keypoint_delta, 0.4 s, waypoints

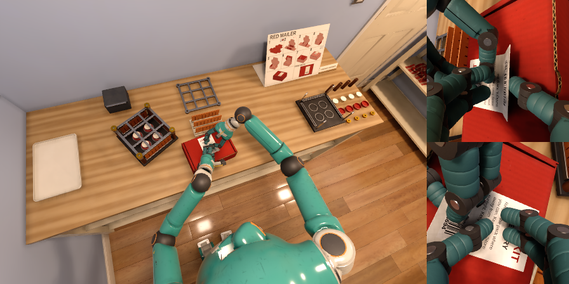R 53 875 381, -55 81 -21, -69 -30 66, 8, tips 0 -13 145, 12 11 147, -12 12 147. L 63 864 331, 21 61 77, 29 71 -64, 17, tips 0 19 146, 12 -15 146, -12 -15 146. Base. Camera 974, 8 91 40, 100 -8 0

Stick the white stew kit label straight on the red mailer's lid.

R500506500504502498498500504t500496503i500500500m500499500 L509498483497491508500496500t500497498i500500500m500501500 B500500500
